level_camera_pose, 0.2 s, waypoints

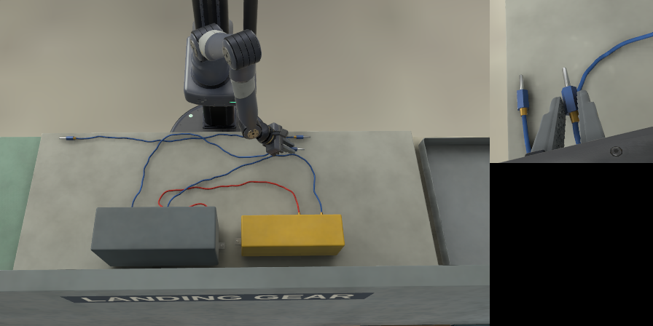R 191 1487 779, 71 70 -1, 1 -2 -100, 16. Base. Camera 1547, 1 90 43, 100 -1 0
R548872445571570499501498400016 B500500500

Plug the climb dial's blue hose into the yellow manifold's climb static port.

R545868435558580487475502403000
